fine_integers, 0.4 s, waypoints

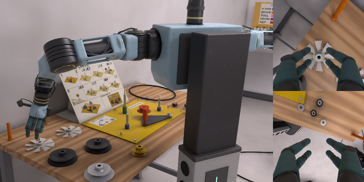R 365 -390 166, 0 0 -100, 76 -65 0, 39, tips 19 -28 131, 19 28 131, -19 28 131, -19 -28 131. L 307 588 66, 10 24 -97, 92 -39 0, 39, tips 19 27 131, 19 -27 131, -19 -27 131, -19 28 131. Base. Camera -880 662 608, 87 -40 -30, -41 -91 2
36481,-38977,16582,-28572,-13052,33,3939,1856,-2772,13095,1857,2787,13113,-1857,2823,13075,-1857,-2762,13083,30688,58811,6606,-24803,-16517,-3252,3852,1856,2725,13113,1857,-2746,13123,-1857,-2733,13090,-1857,2755,13097,0,0,0

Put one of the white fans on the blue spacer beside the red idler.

36504,-38971,16575,-28568,-13050,35,3938,1856,-2775,13091,1857,2799,13108,-1857,2834,13069,-1857,-2841,13056,30853,58684,2418,-24882,-16411,-3247,3841,1856,2728,13110,1857,-2723,13116,-1857,-2740,13084,-1857,2763,13091,-9,-15,1
